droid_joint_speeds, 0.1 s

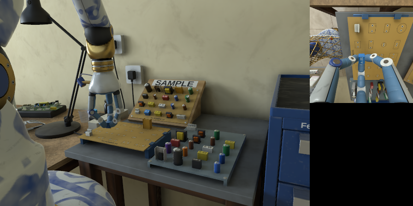R joints -26 32 -1 104 1 44 54, 476 195 65, 1 0 -100, 87 -49 1, 13, tips 0 -15 146, 14 8 146, -10 6 146. Torso joints 511. Base. Camera -13 -245 277, 84 49 -24, 49 -87 -5

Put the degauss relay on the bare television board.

[-0.18, 0.11, 0.01, 0.03, -0.01, -0.14, 0.19, 1.00, 0.000, 0.000, 0.000, 0.000, 0.000, 0.000, 0.000, 0.000, 0.000, 0.000, 0.000, 0.000, 0.00]
